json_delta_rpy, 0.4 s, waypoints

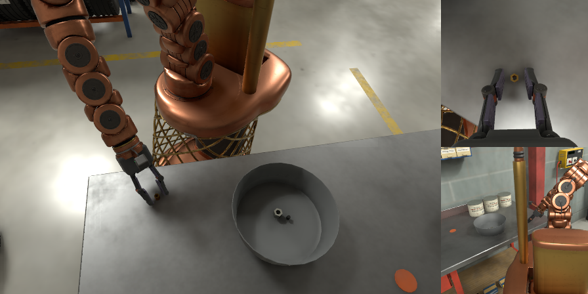R 427 188 21, 17 62 -76, 96 -26 0, 33. Camera 609 479 687, -49 -29 -82, -56 82 4

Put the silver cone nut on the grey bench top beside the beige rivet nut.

{"arm": {"position": {"x": -3.3, "y": 8.2, "z": 31.2}, "rotation": {"roll": -0.2, "pitch": 0.0, "yaw": 0.5}}}
